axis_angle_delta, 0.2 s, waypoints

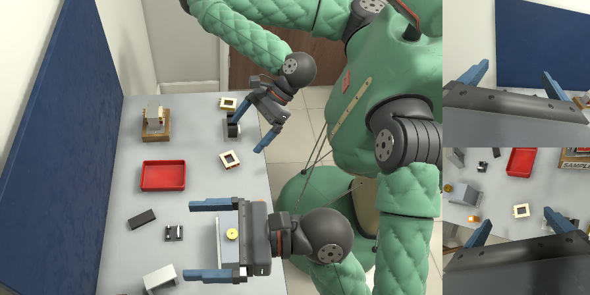R 453 154 113, 56 34 -75, 48 -88 -4, 110. L 558 528 301, 100 1 -7, 1 -100 -9, 110. Camera 510 755 852, 1 -60 -80, -100 -2 0

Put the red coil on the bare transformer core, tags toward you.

right position: -0.1 -0.4 -0.9; rotation: -0.56 -0.15 -0.81 2.7
left position: 0.0 0.0 0.0; rotation: 0.87 -0.37 -0.34 0.1
